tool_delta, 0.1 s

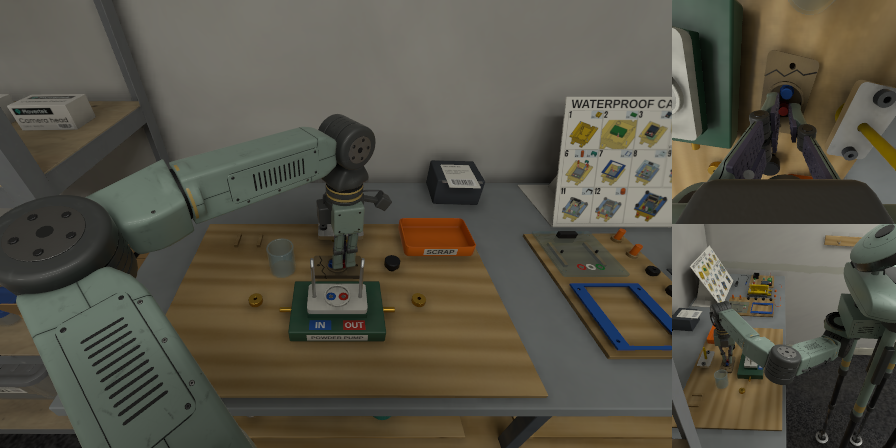R 14 454 458, 0 100 0, -20 0 98, 10. Base. Head 0 39. Camera 1358, 0 63 78, 100 0 0

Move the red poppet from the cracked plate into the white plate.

R500500492500500500496 B500500500
